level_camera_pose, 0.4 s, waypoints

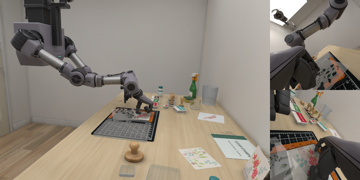R 72 383 1112, 0 100 0, 90 0 43, 29, tips 16 16 109, 24 76 110, 5 43 74, -11 40 66, -27 38 59. L -48 328 1196, -8 79 -61, 11 62 78, 0, tips 21 -43 81, 20 -45 124, 5 -44 75, -11 -40 66, -27 -38 60. Base. Camera 400, 1 20 98, 100 -3 0
R518596528500600500590500543029t500500500i500500500m500500500r500500500l500500500 L488582549492579439511562578000t500500500i500500500m500500500r500500500l500500500 B500500500

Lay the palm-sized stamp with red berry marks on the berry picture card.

R518597528500600500591500543028t500501500i499500500r500501499 Lt501500499i500497501l500500501
